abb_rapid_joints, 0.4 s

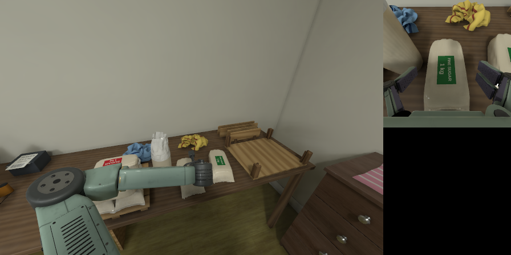R joints -35 98 95 134 136 86 -99, 700 -203 83, 74 -9 -67, -11 -99 0, 120. Torso joints 597. Base. Camera 240 -34 593, 81 -32 -48, -37 -93 0
MoveAbsJ [-34.8,98.2,95.1,134.4,136.1,85.6,-98.8], vmax, fine, tool0;
g_MoveTo 120.0;
Set_torso [596.6];
Set_base [0.0,0.0,0.0];

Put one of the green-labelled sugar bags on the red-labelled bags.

MoveAbsJ [-33.5,97.3,97.0,132.7,137.3,86.2,-99.5], vmax, fine, tool0;
g_MoveTo 113.0;
Set_base [0.1,0.2,0.0];
